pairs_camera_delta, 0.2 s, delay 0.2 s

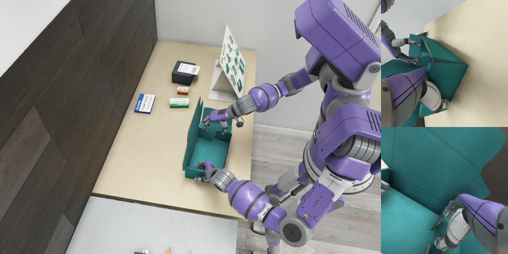R 113 16 1391, -7 64 77, -95 -28 15, 57, tips 15 11 124, 21 83 126, 4 83 125, -12 84 122. L 31 215 1298, -67 41 63, -25 67 -70, 6, tips 13 -37 123, 20 -58 123, 4 -57 123, -12 -57 121. Base. Camera 1147, 1 -65 -76

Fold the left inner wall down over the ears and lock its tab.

R: position x=+0 y=+3 z=+4 rotation rx=-0.1 ry=+0.8 rz=-0.7 thumb thumb_x=+0 thumb_y=+0 thumb_z=+0 index index_x=+0 index_y=+0 index_z=+0 middle middle_x=+0 middle_y=+0 middle_z=+0 ring ring_x=+0 ring_y=+0 ring_z=+0 | L: position x=-1 y=+9 z=+9 rotation rx=+0.2 ry=-0.2 rz=+1.2 grip=-6 thumb thumb_x=+5 thumb_y=-16 thumb_z=-6 index index_x=+0 index_y=+1 index_z=-1 middle middle_x=+0 middle_y=+1 middle_z=-1 ring ring_x=+0 ring_y=+0 ring_z=+0 | base forward=+0 left=+0 turn_left=+0.0
